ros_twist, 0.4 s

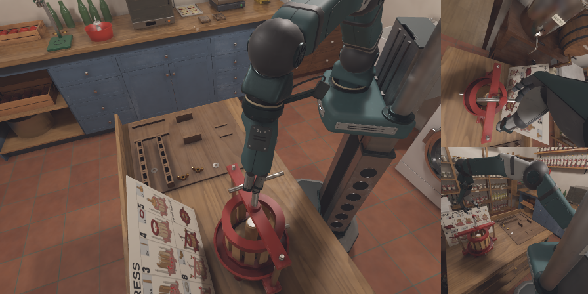R 343 552 386, 9 -41 -91, 7 91 -41, 62, tips 15 3 125, 22 93 127, 5 66 116. Base. Camera 330 877 774, 18 -68 -71, -98 -21 -5

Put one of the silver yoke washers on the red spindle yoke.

twist: {linear: {x: 0.000, y: 0.000, z: 0.000}, angular: {x: 0.00, y: 0.00, z: 0.00}}
gripper: {position: 0.071}
thumb: {thumb_x: 0.000, thumb_y: -0.018, thumb_z: -0.005}
index: {index_x: -0.007, index_y: 0.015, index_z: -0.005}
middle: {middle_x: 0.003, middle_y: -0.015, middle_z: -0.062}
cmd_vel: {linear: {x: 0.000, y: 0.000}, angular: {z: 0.000}}
